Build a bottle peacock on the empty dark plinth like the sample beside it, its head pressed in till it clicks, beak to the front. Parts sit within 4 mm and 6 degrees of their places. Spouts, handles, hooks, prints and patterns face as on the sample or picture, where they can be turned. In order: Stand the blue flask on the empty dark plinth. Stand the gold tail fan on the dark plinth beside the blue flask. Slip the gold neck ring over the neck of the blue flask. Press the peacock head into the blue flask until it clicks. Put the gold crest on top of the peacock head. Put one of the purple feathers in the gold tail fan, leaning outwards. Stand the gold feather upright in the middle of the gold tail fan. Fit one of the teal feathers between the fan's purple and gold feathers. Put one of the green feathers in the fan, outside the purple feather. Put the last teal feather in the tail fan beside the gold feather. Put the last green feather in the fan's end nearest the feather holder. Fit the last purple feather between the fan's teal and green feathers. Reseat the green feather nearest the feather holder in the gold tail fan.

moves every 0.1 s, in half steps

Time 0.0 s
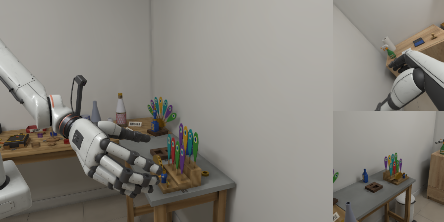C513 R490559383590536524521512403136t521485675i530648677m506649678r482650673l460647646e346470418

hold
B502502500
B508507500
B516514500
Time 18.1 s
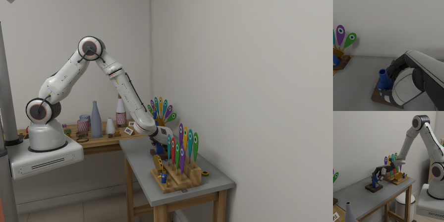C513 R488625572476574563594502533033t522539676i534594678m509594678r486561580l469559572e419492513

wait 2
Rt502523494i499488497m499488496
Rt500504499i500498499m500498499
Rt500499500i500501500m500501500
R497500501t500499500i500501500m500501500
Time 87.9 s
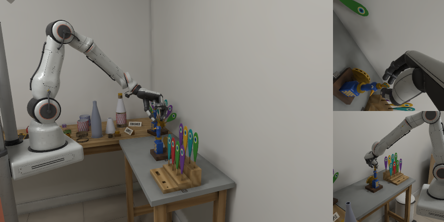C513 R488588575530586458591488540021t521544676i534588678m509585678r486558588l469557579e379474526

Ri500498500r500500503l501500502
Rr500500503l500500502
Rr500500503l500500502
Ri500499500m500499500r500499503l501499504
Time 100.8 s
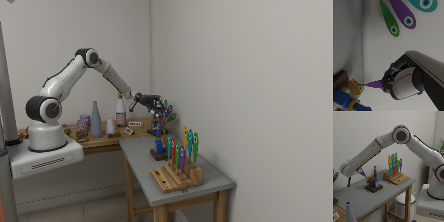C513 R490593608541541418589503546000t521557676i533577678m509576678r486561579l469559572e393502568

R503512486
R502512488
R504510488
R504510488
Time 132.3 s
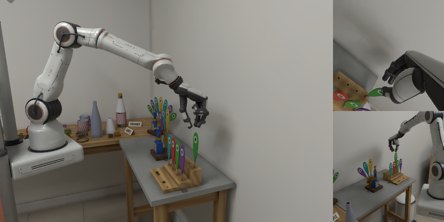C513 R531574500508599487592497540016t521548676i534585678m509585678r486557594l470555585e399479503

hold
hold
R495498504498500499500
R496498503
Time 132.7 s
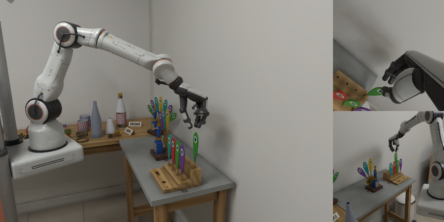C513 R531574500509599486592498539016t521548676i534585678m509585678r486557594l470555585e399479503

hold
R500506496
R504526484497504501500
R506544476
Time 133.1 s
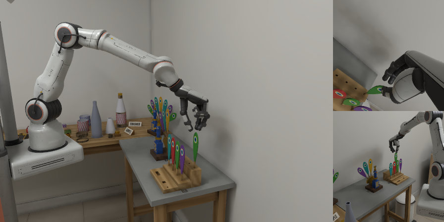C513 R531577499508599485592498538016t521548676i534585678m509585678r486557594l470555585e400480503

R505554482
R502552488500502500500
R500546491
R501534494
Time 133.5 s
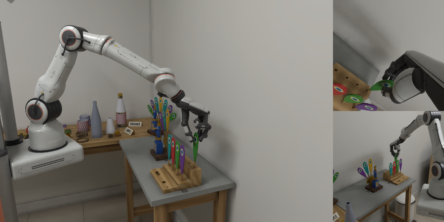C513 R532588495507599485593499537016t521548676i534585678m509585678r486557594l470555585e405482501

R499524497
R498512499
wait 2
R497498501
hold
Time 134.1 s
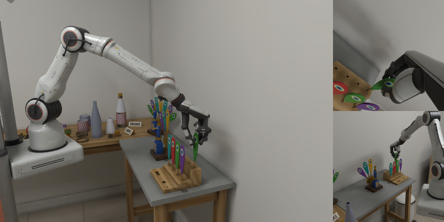C513 R533592495507599485593499537016t521548676i534585678m509585678r486557594l470555585e407483501

hold
R496498503
hold
R496498503
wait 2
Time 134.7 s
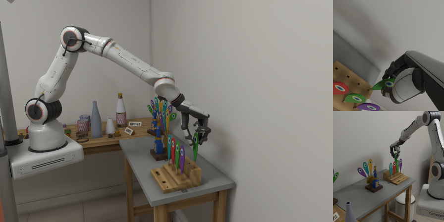C513 R532592495507599485593499537016t521548676i534585678m509585678r486557594l470555585e406483501

Rt500504500i500494500m500495500
hold
Rt500504500i500494499m500495500
Rt500504500i500493499m500495500
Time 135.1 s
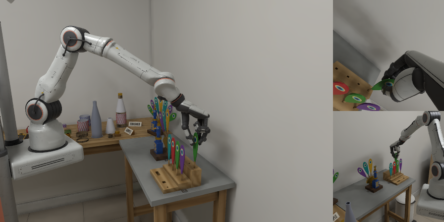C513 R532592495507599485593499537006t521552676i534578678m509580678r486557594l470555585e406483501

Rt500504500m500495500
Rt500504500i500496500m500495500
Rt501502499i499500499m500499499
Rt501510496i499497498m500497497r500501497l500501498
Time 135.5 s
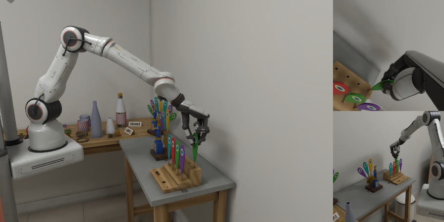C513 R532592495507599485593499537001t521553677i534575678m509577678r486557594l470555585e406483501

Rt502517494i498493497m500494496r500500496l501500496
Rt502519493i498491497m499492496r500500496l501501496
R498494499t502517494r500500496l501501496
R498490499r500500496l501501496
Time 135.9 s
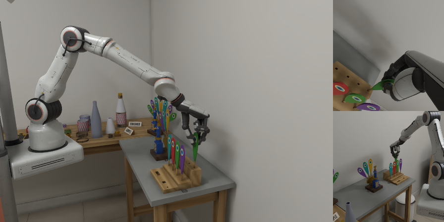C513 R532592495507599485593499537000t521556676i534575678m508576677r486557588l470557579e406483501

R497482501r500501496
R497472501r500501496l500501497
R497460501r500501496l500501497
R497452501
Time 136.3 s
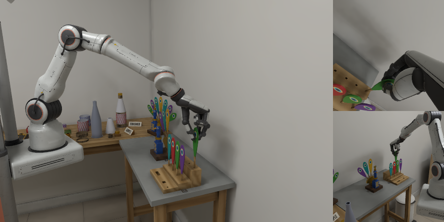C513 R532585495508599485593498537000t521556676i534575678m508576677r486558583l470558575e404482502

R499450506500498500500i498491497r500501497l500501497
R502452517504494497500
R505456534511490497500r499502498l500501498
R508458554516484495500
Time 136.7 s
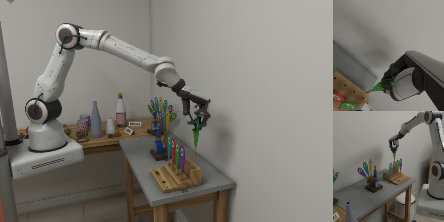C513 R534575501510599490591495542000t521555676i534575678m508576677r486559581l469559573e402481502

R511460569519480494500
R510462583523476492500t502517494r500502498
R505466589524474490500
R500466590524472488500
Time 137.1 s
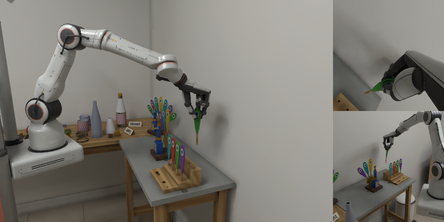C513 R536568518516599505582483554000t521555676i534575678m508576677r486561579l469559572e403481503

R497466591524472485500
R491466593525472484500
R485468592524472485500
R481466592523472483500
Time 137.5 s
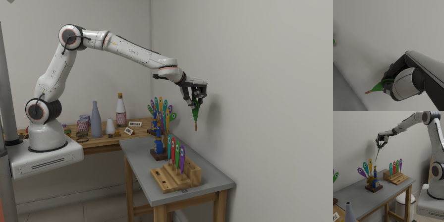C513 R535560541525593527564463567000t521555676i534575678m508576677r486561579l469559572e403481505

R477468594521472482500
R474468592521474482500
R470470591522476480500
R465470588520476479500
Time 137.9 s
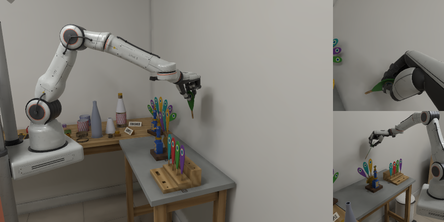C513 R531553562532584545544445571000t521555676i534575678m508576677r486561579l469559572e403481507

R460470588521476477500
R458470587521478477500
R454470587521480477500
R450470586519482476500
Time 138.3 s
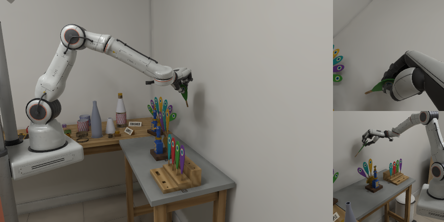C513 R522545583538570561521430568000t521555676i534575678m508576677r486561579l469559572e402480511

R449472584519484476500
R446474580519486476500
R442476580520488475500
R438476578520490475500
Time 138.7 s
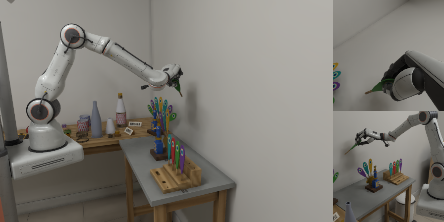C513 R511538601544553572501419559000t521555676i534575678m508576677r486561579l469559572e399479515

R435478579519492474500
R432478577519494474500
R428480575518498475500t501517494i497490496m500493497
R427480574516500474500
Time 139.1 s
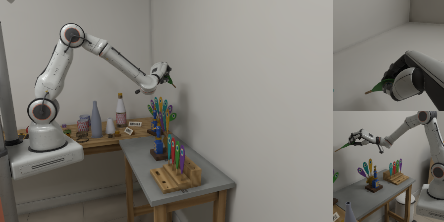C513 R497533619551534579483414549000t521555676i533574678m508576677r486561579l469559572e395478520

R425482573516504474500
R422484570516508474500
R419486568514512474500
R422490565511518474500
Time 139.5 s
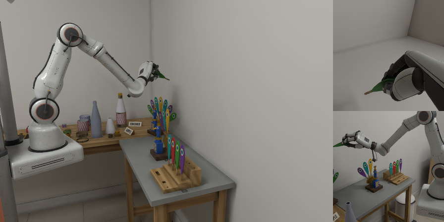C513 R481528635563515576469415542000t521555676i533574678m509577677r486561579l469559572e390477526

R426492563508522477500
R431494556505526478500
R440496550501530480500
R451502542499532486500
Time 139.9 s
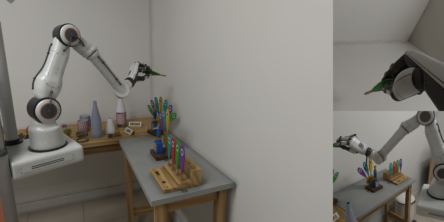C513 R470527645577504563466418547000t521555676i533574678m509577677r486561579l469559572e383477532

R461506536497534489500
R472510528492534494500
R481514524490534497500
R486516518489534499500
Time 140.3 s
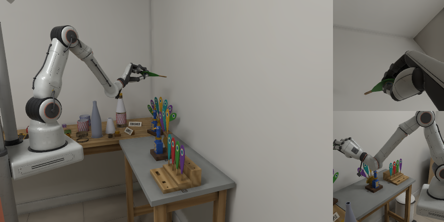C513 R464529652591502541475423559000t521555676i533574678m509577677r486561579l469559572e378478539

R491522513487534502500
R496524512487534507500
R500530509486534509500
R502532505485532510500
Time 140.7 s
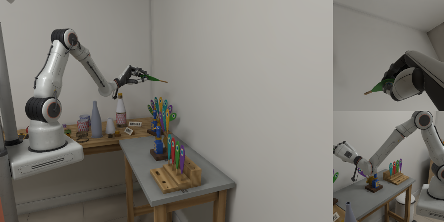C513 R464537654599509512498430571000t521555676i533574678m509577677r486561579l469559572e375480546

R505538503486532513500
R507540499487530516500
R508544498486530518500
R510546494486530518500
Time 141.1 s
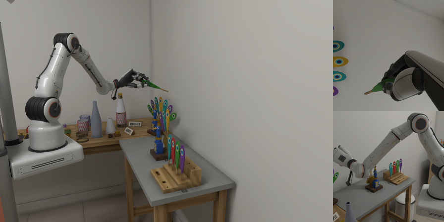C513 R465547653597521487524439576000t521555676i533574678m509577677r486561579l469559572e373484554

R511550492486528518500
R513554489487528520500
R513556484487528520500
R515556481487526520500
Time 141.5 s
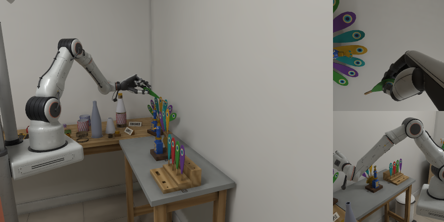C513 R467561649587532464548453574000t521555676i533574678m509577677r486561579l469559572e374490562

R514546482491522518500
R508522489495512509500
R501502494498502504500
R499496497
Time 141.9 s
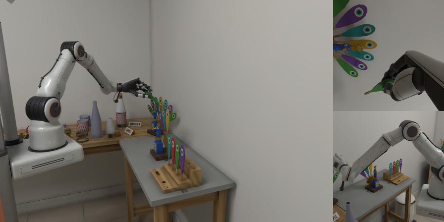C513 R468566647582536456557459571000t521555676i533574678m509577677r486561579l469559572e375493566

hold
R506510494498504504500
R515536481493516512500
R520556470490526519500
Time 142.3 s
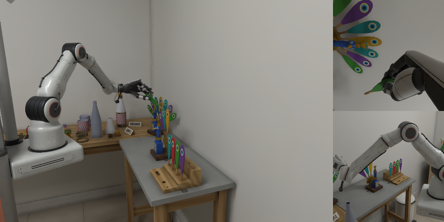C513 R470571644576540448565465568000t521555676i533574678m509577677r486561579l469559572e376495568

R523564465487528520500
R525562461487526520500
R526562455486526522500
R525560452489526521500
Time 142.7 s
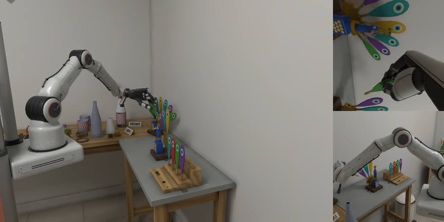C513 R474584636558544432580482557000t521555676i533574678m509577677r486561579l469559572e382504574

R528558451490526519500
R529554454489522517500
R528544460492516511500
R527534467495510509500
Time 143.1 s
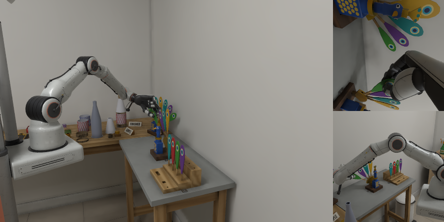C513 R479596626540544420590496543000t521555676i533574678m509577677r486561579l469559572e389512578

R525522475t501516495
R520512483500502500500
R512508490
R506504494
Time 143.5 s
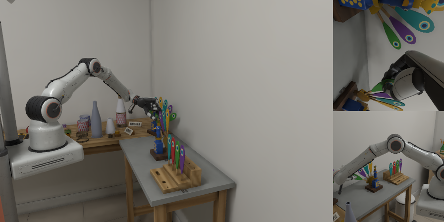C513 R483600622537544418591498541000t520555676i533574678m509577677r486561579l469559572e392515578

hold
hold
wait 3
R502498496
R503498495
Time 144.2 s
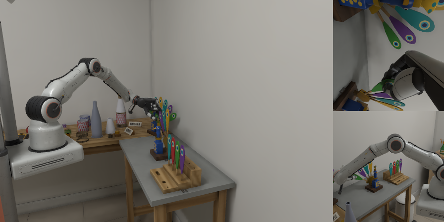C513 R483601622538544419591498541000t520555676i533574678m509577677r486561579l469559572e392514578

hold
hold
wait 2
R502498496
R504500497
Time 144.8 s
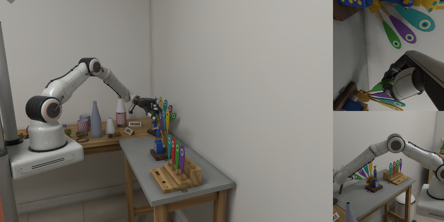C513 R484601621538544419591498541000t520555676i533574678m509577677r486561579l469559572e392514578

R506502501
R506502501
R505502498
R503502495
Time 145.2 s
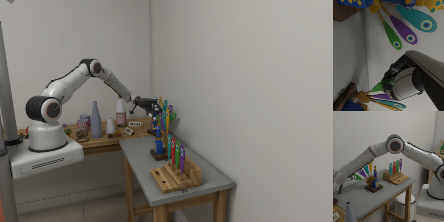C513 R485602622537544418591498541000t520555676i533574678m509577677r486561579l469559572e393516578

R503502495
R502502492
R503502490
R501502489503500499500
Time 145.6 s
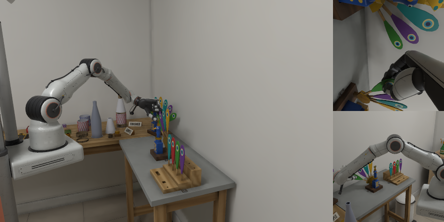C513 R486602621538544419591498541000t520556676i533574678m509577677r486561579l469559572e394515578

R500502487504500497500
R500502484505502496500
R500502482506502494500
R500504484504502493500
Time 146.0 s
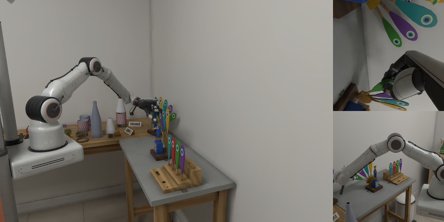C513 R486603619539546420591493540000t520556676i533574678m509577677r486561579l469559572e393514577

R501504485503502495500
R501506485
R503506486501500498500
R503506486
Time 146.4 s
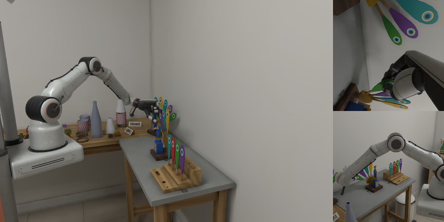C513 R486604617540546420591490540000t520556676i533574678m509577677r486561579l469559572e393513576

R503508486
R503508486
R505508487
R505506487
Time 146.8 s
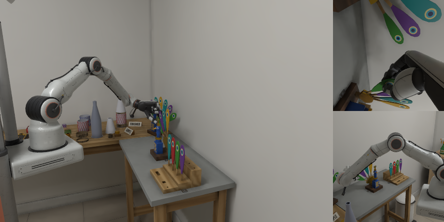C513 R486605616540546420591490540000t520556676i533574678m509577677r486561579l469559572e394513576

R502506488
R499498497
hold
hold
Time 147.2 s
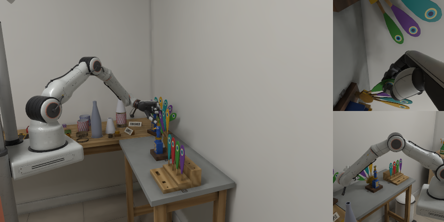C513 R486605615540546420591490540000t520555676i533574678m509577677r486561579l469559572e394513576

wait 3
Rt501509497i499495498m500496498
Rt500501500i500499500m500499500
Rt500499500i500501500m500501500
Rt500499500i500502500m500502500
Rt500498500i500502500m500502500
Rt500498500i500503500m500503500
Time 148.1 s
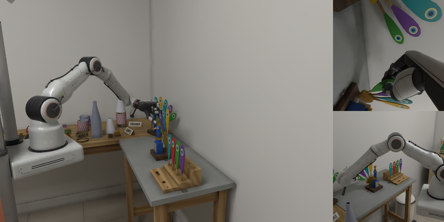C513 R486605615540546420591490540003t520553676i533577678m509579678r486561579l469559572e394513576

R499498497t501494500i500508500m500506500r500499502l500499502
Rt501496500r500497509l501497508
Rt501497500r500499507l500499506
Ri501502500r500499504l500499503
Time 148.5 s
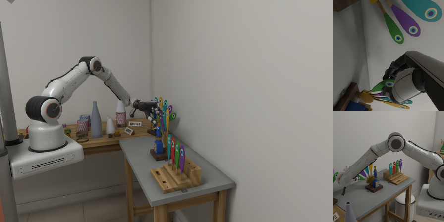C513 R486605615540546420591490540015t521548676i533584678m509585678r486559587l469557579e394513576

R498494499r500497505l500500502
R498488504r500497505l501500503
R495478509l500501504
R492464514r500500503l501500502
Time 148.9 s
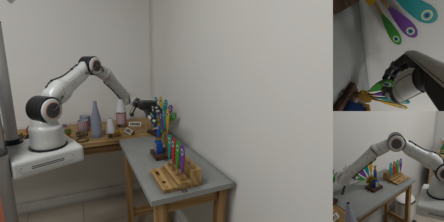C513 R486602617540546420591490540015t521548676i534585678m509585678r486556592l469557582e393512576

R491450518502500501500r500501502l500500502
R489440517r500501502l501499501
R489434503502500501500l500499501
R491426484505500503500l501499501
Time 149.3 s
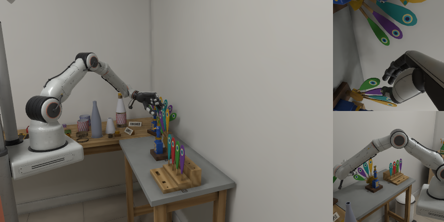C513 R483589620540547421591490540015t521548676i534585678m509585678r486557594l469556583e390507574

R494426460506502506500
R497424442508502506500l501499501
R500434428508500506500
R505444414510500507500
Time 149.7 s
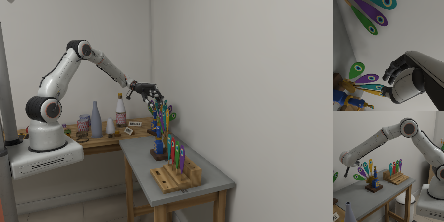C513 R482574607538554425591492540015t521548676i534585678m509585678r486557594l470555585e387492560

R511464406507502508500
R519480401507502508500
R519492399506502506500
R521496396506502506500
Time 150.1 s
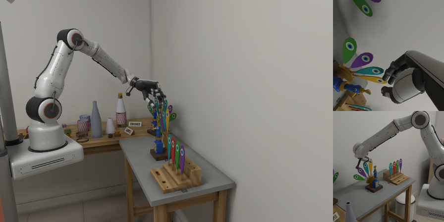C513 R485571588535559427592494539015t521548676i534585678m509585678r486557594l470555585e383481543

R521496396506500506500
R521496396506500506500
R521496396509500505500
R522496394509502505500
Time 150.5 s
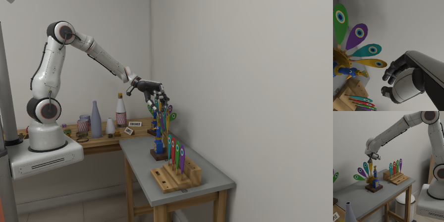C513 R491571563532566431592496539015t521548676i534585678m509585678r486557594l470555585e379474528

R522498394506502506500
R524506399506500506500
R525518407508500506500
R529532416510500507500
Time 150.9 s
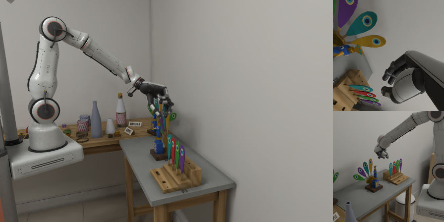C513 R495574542528571435592499538015t521548676i534585678m509585678r486557594l470555585e375472518

R530548430509500505500
R530560443509500505500
R524564459507500504500
R517564468505500503500
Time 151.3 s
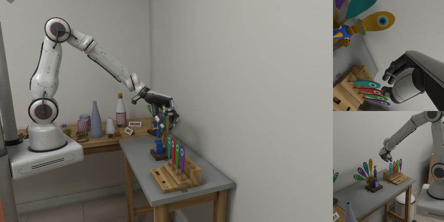C513 R501588530524576440593501538015t521548676i534585678m509585678r486557594l470555585e380473518

R510560481
R507558488
R503554490
R502546492
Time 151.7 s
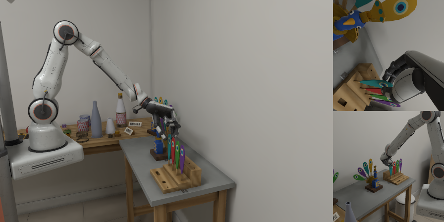C513 R503599527524576440593501538015t521548676i534585678m509585678r486557594l470555585e388475520

R501536494
R500524496
R499514497
hold
